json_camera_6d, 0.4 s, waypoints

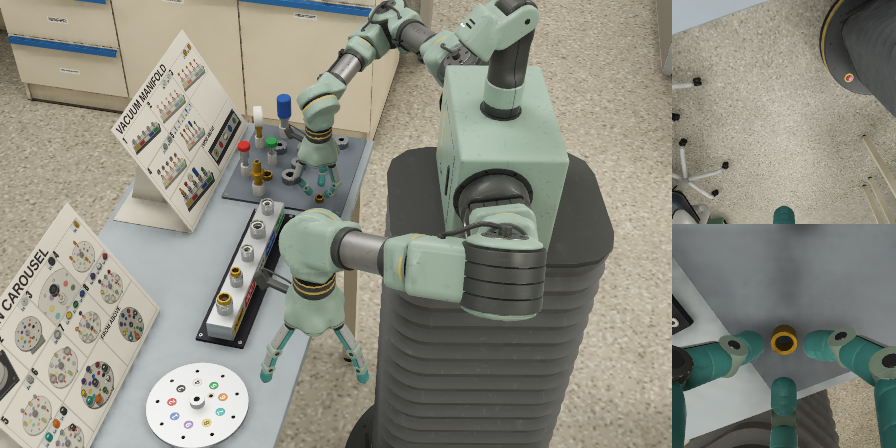R -39 -84 1988, -1 73 68, 94 -22 25, 30, tips 0 -23 146, 20 12 146, -20 12 146. L -32 195 1300, -1 73 68, 0 -68 73, 142, tips 0 82 147, 71 -41 147, -71 -41 147. Base. Camera 2190, 1 -73 -68
{"right": {"position": [-0.039, -0.084, 1.988], "rotation": [-0.334, -0.643, 0.689, 0.942, -0.223, 0.249], "gripper": 0.030, "thumb": [0.000, -0.023, 0.146], "index": [0.020, 0.012, 0.146], "middle": [-0.020, 0.012, 0.146]}, "left": {"position": [-0.032, 0.195, 1.300], "rotation": [-1.000, -0.008, -0.002, 0.004, -0.682, 0.732], "gripper": 0.142, "thumb": [0.000, 0.082, 0.147], "index": [0.071, -0.041, 0.147], "middle": [-0.071, -0.041, 0.147]}, "base": [0.000, 0.000, 0.000]}

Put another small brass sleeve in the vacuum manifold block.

{"right": {"position": [-0.039, -0.067, 2.003], "rotation": [-0.334, -0.643, 0.689, 0.942, -0.224, 0.248], "gripper": 0.022, "thumb": [0.000, -0.019, 0.146], "index": [0.016, 0.010, 0.146], "middle": [-0.016, 0.010, 0.146]}, "left": {"position": [-0.032, 0.195, 1.300], "rotation": [-1.000, -0.008, -0.002, 0.004, -0.681, 0.732], "gripper": 0.142, "thumb": [0.000, 0.082, 0.147], "index": [0.071, -0.041, 0.147], "middle": [-0.071, -0.041, 0.147]}, "base": [0.000, 0.000, 0.000]}
